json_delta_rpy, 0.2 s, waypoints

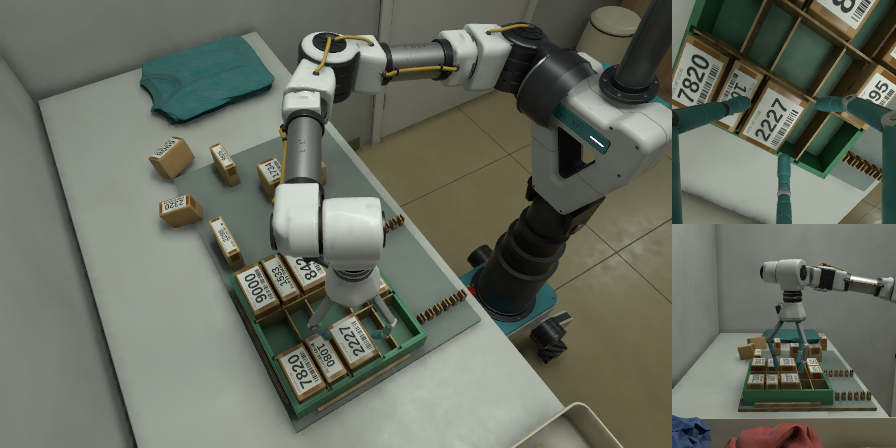R 576 33 119, -1 0 -100, -100 -2 1, 79, tips 0 -47 200, 39 23 200, -39 23 200. Base. Camera 751 301 875, -28 -50 -82, -87 50 -1

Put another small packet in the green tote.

{"arm": {"position": {"x": 24.7, "y": -67.4, "z": 3.8}, "grip": 0.34, "thumb": {"thumb_x": 0.0, "thumb_y": 9.0, "thumb_z": 0.0}, "index": {"index_x": -7.0, "index_y": -4.2, "index_z": 0.0}, "middle": {"middle_x": 7.7, "middle_y": -4.3, "middle_z": 0.0}}, "base": {"forward": -0.1, "left": 0.1, "turn_left": 0.0}}
